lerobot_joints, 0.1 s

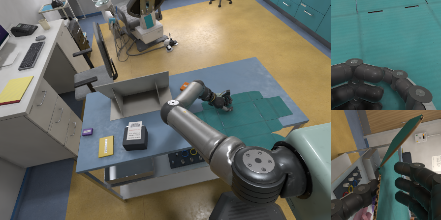R joints 49 66 -121 111 11 40 36, 253 -101 0, -2 99 -14, 14 15 98, 17, tips 0 -15 141, 23 20 145, 0 20 145, -23 19 145. L joints 74 32 -100 71 -41 36 121, 574 38 18, -14 -75 -65, -97 23 -7, 0, tips 0 -1 144, 23 -11 108, 0 -11 108, -23 -11 108. Torso joints 780. Base. Camera -44 410 893, 62 1 -78, -14 -98 -13
{"right_j1.pos": 49.4, "right_j2.pos": 66.2, "right_j3.pos": -121.3, "right_j4.pos": 110.9, "right_j5.pos": 10.7, "right_j6.pos": 40.4, "right_j7.pos": 36.5, "right_grip.pos": 14, "right_thumb_x.pos": 0.0, "right_thumb_y.pos": -15.2, "right_thumb_z.pos": 141.1, "right_index_x.pos": 23.0, "right_index_y.pos": 19.7, "right_index_z.pos": 144.6, "right_middle_x.pos": 0.0, "right_middle_y.pos": 19.7, "right_middle_z.pos": 144.6, "right_ring_x.pos": -23.0, "right_ring_y.pos": 19.0, "right_ring_z.pos": 144.7, "left_j1.pos": 74.1, "left_j2.pos": 31.9, "left_j3.pos": -99.8, "left_j4.pos": 71.1, "left_j5.pos": -41.4, "left_j6.pos": 35.8, "left_j7.pos": 121.1, "left_grip.pos": 0, "left_thumb_x.pos": 0.0, "left_thumb_y.pos": -0.6, "left_thumb_z.pos": 144.1, "left_index_x.pos": 23.0, "left_index_y.pos": -11.2, "left_index_z.pos": 108.1, "left_middle_x.pos": 0.0, "left_middle_y.pos": -10.9, "left_middle_z.pos": 108.1, "left_ring_x.pos": -23.0, "left_ring_y.pos": -10.8, "left_ring_z.pos": 108.4, "t1.pos": 779.6, "forward.pos": 0.0, "left.pos": 0.0, "turn_left.pos": 0.0}

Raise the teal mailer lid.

{"right_j1.pos": 50.5, "right_j2.pos": 65.8, "right_j3.pos": -121.3, "right_j4.pos": 110.2, "right_j5.pos": 11.3, "right_j6.pos": 40.6, "right_j7.pos": 28.5, "right_grip.pos": 19, "right_thumb_x.pos": 0.0, "right_thumb_y.pos": -24.2, "right_thumb_z.pos": 145.1, "right_index_x.pos": 23.0, "right_index_y.pos": 22.7, "right_index_z.pos": 146.6, "right_middle_x.pos": 0.0, "right_middle_y.pos": 22.7, "right_middle_z.pos": 146.6, "right_ring_x.pos": -23.0, "right_ring_y.pos": 23.0, "right_ring_z.pos": 146.7, "left_j1.pos": 73.6, "left_j2.pos": 31.2, "left_j3.pos": -100.4, "left_j4.pos": 70.3, "left_j5.pos": -41.8, "left_j6.pos": 35.6, "left_j7.pos": 121.2, "left_grip.pos": 6, "left_thumb_x.pos": 0.0, "left_thumb_y.pos": 14.3, "left_thumb_z.pos": 150.9, "left_index_x.pos": 23.0, "left_index_y.pos": -11.0, "left_index_z.pos": 107.8, "left_middle_x.pos": 0.0, "left_middle_y.pos": -11.4, "left_middle_z.pos": 107.8, "left_ring_x.pos": -23.0, "left_ring_y.pos": -10.8, "left_ring_z.pos": 108.8, "t1.pos": 778.8, "forward.pos": 0.0, "left.pos": -0.1, "turn_left.pos": 0.0}
